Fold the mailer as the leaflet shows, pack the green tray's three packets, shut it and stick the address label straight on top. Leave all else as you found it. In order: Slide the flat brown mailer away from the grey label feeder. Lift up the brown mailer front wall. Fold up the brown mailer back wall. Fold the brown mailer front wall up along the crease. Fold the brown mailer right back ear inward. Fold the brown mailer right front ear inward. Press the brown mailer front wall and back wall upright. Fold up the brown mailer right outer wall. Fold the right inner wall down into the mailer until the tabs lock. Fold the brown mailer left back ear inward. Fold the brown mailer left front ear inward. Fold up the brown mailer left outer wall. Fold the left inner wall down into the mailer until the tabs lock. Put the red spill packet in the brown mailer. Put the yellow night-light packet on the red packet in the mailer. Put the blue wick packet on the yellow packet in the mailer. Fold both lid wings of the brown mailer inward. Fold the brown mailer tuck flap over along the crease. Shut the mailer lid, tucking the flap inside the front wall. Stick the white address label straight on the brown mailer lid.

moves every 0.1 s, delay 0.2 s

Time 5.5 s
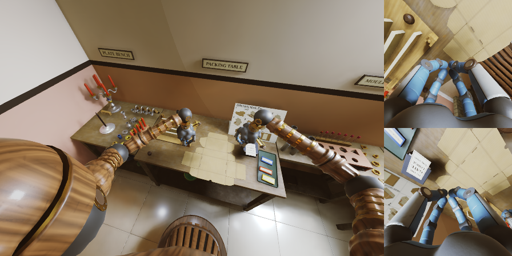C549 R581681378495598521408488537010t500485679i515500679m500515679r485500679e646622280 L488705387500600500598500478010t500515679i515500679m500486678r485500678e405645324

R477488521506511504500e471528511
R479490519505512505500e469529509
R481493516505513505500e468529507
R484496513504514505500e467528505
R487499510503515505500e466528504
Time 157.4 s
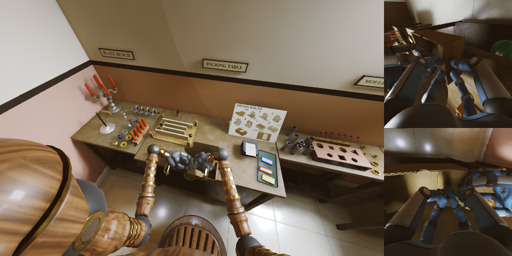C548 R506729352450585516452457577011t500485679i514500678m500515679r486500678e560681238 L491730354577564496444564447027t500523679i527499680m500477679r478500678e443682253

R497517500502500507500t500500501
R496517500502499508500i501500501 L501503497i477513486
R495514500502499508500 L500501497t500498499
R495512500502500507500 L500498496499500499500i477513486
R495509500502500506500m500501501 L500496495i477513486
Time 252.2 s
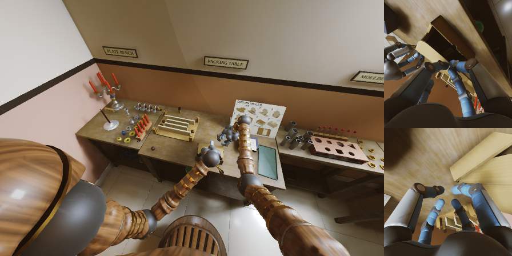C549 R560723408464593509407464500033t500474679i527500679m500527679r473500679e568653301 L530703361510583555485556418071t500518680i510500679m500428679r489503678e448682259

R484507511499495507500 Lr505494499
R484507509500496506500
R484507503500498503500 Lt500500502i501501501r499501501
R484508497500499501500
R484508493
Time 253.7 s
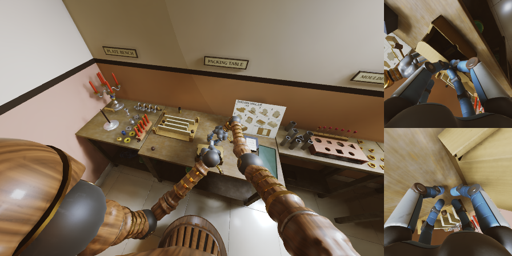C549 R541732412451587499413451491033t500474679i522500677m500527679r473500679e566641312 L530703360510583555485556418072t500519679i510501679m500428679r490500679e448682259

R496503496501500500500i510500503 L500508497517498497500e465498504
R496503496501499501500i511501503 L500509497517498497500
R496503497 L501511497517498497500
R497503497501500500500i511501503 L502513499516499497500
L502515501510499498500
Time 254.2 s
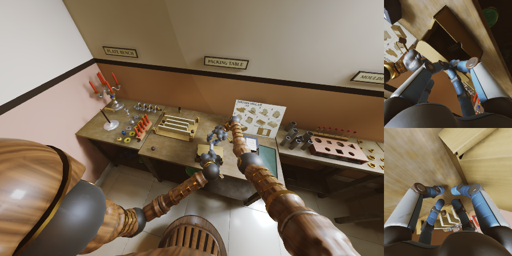C549 R540732412450587499414450490033t500474679i525500678m500527679r473500679e566639314 L530706360510566575491575435072t500519678i509500679m500428679r490500679e431681262

R497503496501500500500 L501516504t500497501i501499500
R497504497 L501515507495500501500t500496501r500501500
R497503497501499500500i506500502 L501513508489501502500t500495501r500502500
R497502497 L502510508485500502500t500499500r499503500
Ri505500502 L501508508483500502500t500501499i500501500r498504500
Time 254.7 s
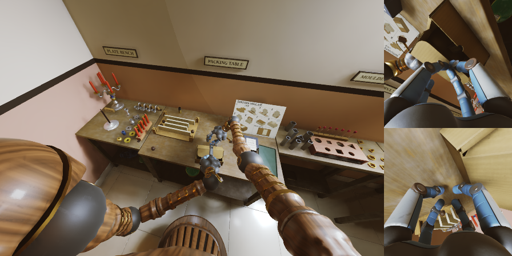C549 R539733412450587498414450489033t500474679i529501680m500527679r473500679e566638314 L531713362509561579492579440069t500516680i510500679m500428679r491499679e432681261

R498502497i504500501 L501507508482500502500t500502499i500502501r498504501
Ri503500501 L501506508482500503500i500502502r498503502
Ri502500501 L501506508483500503500r499499502
L501507507483500503500i503500502r500496501
Ri502500501 L500510503485500502500i504498501r501494500
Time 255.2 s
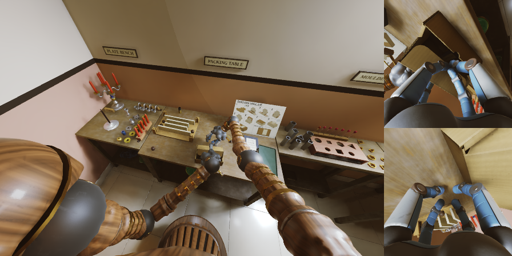C549 R538733412450587498414450488033t500474679i529500680m500527679r473500679e565638314 L532718366507583556489556418071t500518679i508502679m500428679r489503679e453682259

Ri501499500 L500512499488500502500i504497501m499501501r502493499
L499509498493500501500i504496500m499505502r502493498
Ri500499500 Li502496499m499510502r502494497
Li500497498m499514501r501495498
Li497499498m499517500r502497498
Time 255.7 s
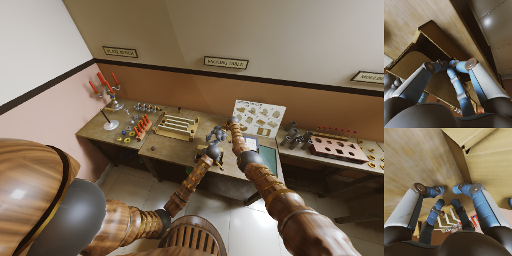C549 R538734411450587498414450488033t500474679i529500680m500527679r473500679e565638314 L531723366505592538488539408077t500517679i512499680m500421679r490498679e464680260

R500500498i501500500 L500502499498500501500i495501499r502499499
L500500498494499501500
Ri500499500 L499499497489499502500e534493503
L499498497487499502500
L499498497486498503500
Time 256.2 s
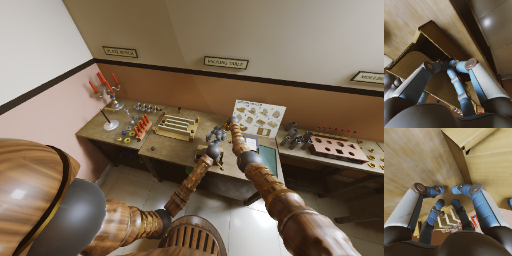C549 R538734411450587498414450488033t500474679i527500679m500527679r473500679e565639314 L532722366505594535489535407076t500517679i510501679m500422679r489501679e469679260

L498497498487498503500i501499501m500504500r500499501
L498497497488498502500i502499501m500503500
L498498497491499502500i503499501m500504499r500499502
Lm499508499r500498501
Li502497500m497511499r500497500
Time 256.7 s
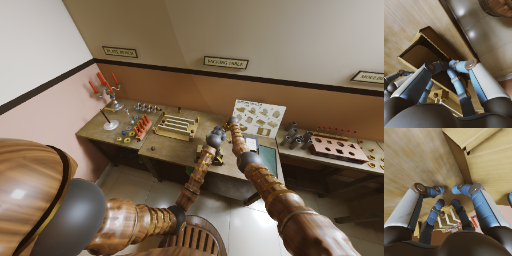C549 R538734411450587498414450488033t500474679i527499679m500527679r473500679e565639313 L531720365502599515490515402073t500517679i510501679m501425679r490501679e483675264

Li501497500m496514500r500496499
Ri500501500
hold
R499498497
hold
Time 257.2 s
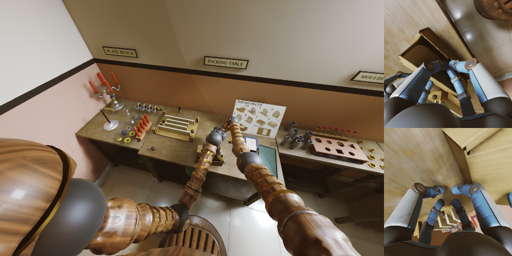C549 R538734411450587499414450488033t500474679i527500679m500527679r473500679e565639313 L531720364501599514490514401073t500517679i511500679m500425678r490500680e484674264

R499498497
hold
hold
L498507495503499500500
L497511492508499499500
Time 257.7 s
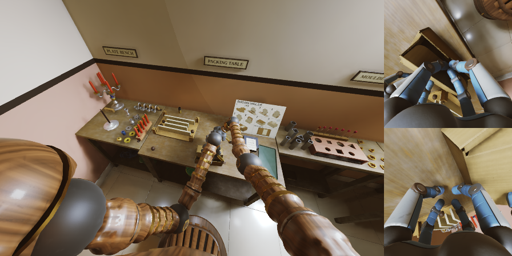C549 R538734411450587498414450488033t500474679i527500679m500527679r473500679e564641312 L531720365501599514490514401072t500517679i511500679m500426678r490500680e484674264

L497513490508500499500
L497512490506500499500
L497512491
R502498499 L498513492500500500500
R511491502 L498513492
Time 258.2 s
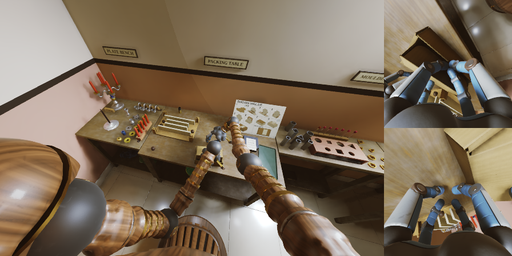C549 R538734411450587499414450488033t500474679i527500679m500527679r473500679e565640312 L531725362502596527490527404072t500517679i511500679m498426678r489500680e469679260

R520483504 L498514492i497503500m503504501r498502501
R525481500501501499500 L497516494i498508501m506510501r497505501
R527483493502503498500 L496519495i498512501m510514501r495509502
R528484488503504497500 L495520496496500502500i501512502m512517499
R530484485503505496500 Li506512504m512517499
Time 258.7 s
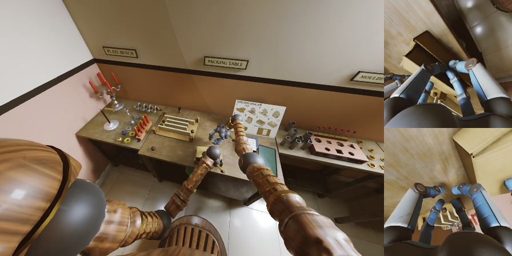C548 R547727412451587500413451489033t500474679i527500679m500527679r473500679e568645309 L532727359504596529491530405077t500517679i505495676m497421679r491500678e464680260

R532485481504506495500 L495517498i512512506m512517499r495503503
R536484478504507494500e500528468 L494509497
R539482476504508494500e501524469 L493500496
R539480476505508494500e503520471 L490489498
R539480475505507494500 L486479500i504500502m488502501r498494501
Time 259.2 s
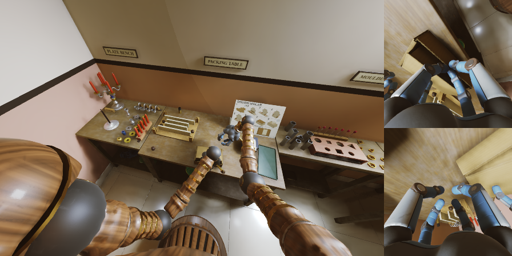C548 R566718404460591513408460496033t500474679i527500679m500527679r473500679e569661291 L531727359503596528492529405074t500518679i507499677m507425678r491504678e464680260

R539480474505507493500 L483472502i500495500m488495501r500493500
R537481476504507494500 L482471502i496492497m488492500r502496498
R523489485503505497500 L488482501i495494497m497496500r502500499
R507497495 Li494496496m501499500r501502499
R500501499499500499500 L499500501i495499498m503500500
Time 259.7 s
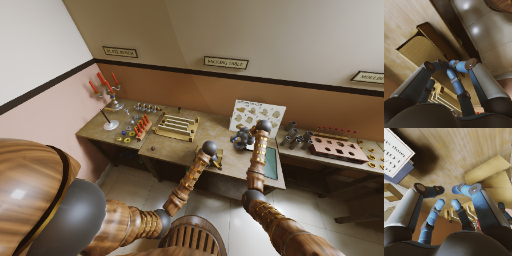C548 R588708392473592527405470505033t500474679i527500679m500527679r473500679e571669278 L523715359503597526491526404070t500517679i511498679m497428679r490498679e464680260

L499500500i497503499r500501500
R499499499 Li500506501
Li503506502m501501500
Li503502502
L499500499i502499501r502500500
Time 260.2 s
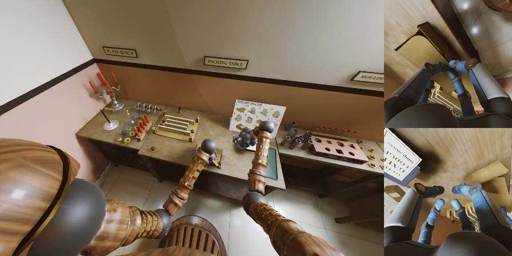C549 R588708391474593527404471506033t500474679i527500679m500527679r473500679e571669278 L523714359502597526491526404071t500517679i507500678m499427679r489500679e464680260

R499500500
Li503498501r501500500
Li504497502
Li505497502m500502500
Li505497502
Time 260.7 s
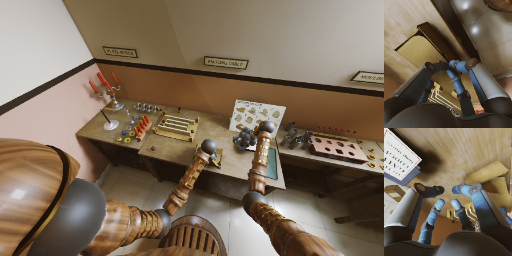C549 R588708392474593527404471506033t500474679i527500679m500527679r473500679e571669278 L523715359502597526491526404071t500517679i509501678m500427679r490500679e464680260

Lm500503499
L499500499i503499501m500504499
Li501501500
R496500501 Li499502500
R484507509498498503500
